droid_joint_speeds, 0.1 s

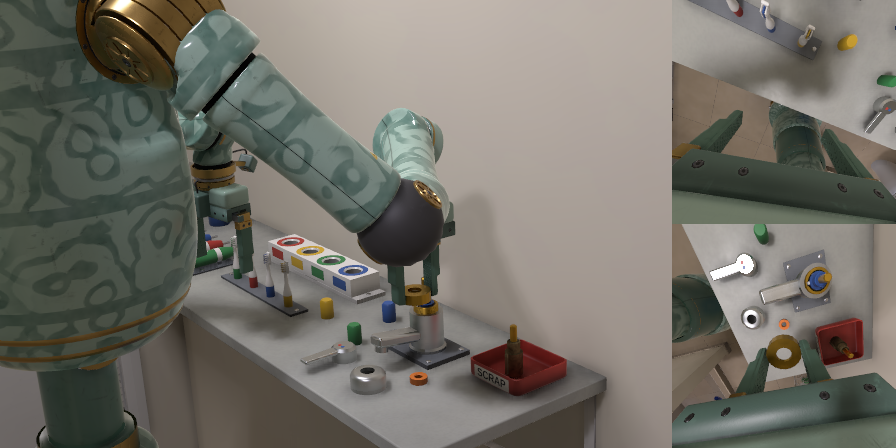R joints 35 31 -49 97 85 -120 8, 416 -190 140, 0 0 -100, 98 -21 0, 43. L joints 38 37 -65 107 85 -111 96, 358 171 128, 0 0 -100, 0 -100 0, 110. Torso joints 534. Base. Camera -538 -1107 669, 63 71 -31, 73 -68 -7

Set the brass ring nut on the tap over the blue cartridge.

[0.23, -0.21, -0.07, -0.34, 0.00, 0.06, -2.11, 0.70, 0.00, 0.00, 0.00, 0.00, 0.01, -0.01, 0.01, 0.00, -0.001, 0.000, 0.000, 0.00]
